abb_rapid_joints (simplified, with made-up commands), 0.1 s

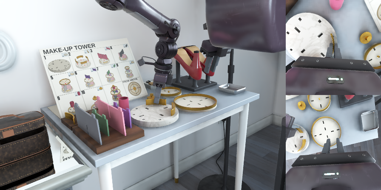R joints 95 46 -107 134 -78 -27 2, 386 -157 152, 34 -3 -94, -9 -100 0, 20. L joints 87 7 -116 82 -70 -10 37, 481 39 42, 14 16 -98, 77 -64 1, 5. Torso joints 735. Base. Camera -330 567 389, 82 -47 -32, -51 -86 -6
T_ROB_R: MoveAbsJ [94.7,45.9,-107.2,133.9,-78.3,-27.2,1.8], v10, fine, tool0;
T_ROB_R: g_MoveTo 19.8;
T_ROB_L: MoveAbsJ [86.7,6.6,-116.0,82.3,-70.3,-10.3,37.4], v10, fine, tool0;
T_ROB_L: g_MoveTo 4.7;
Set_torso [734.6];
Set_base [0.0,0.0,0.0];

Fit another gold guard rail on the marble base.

T_ROB_L: g_MoveTo 26.5;
Set_base [0.0,-0.1,0.0];
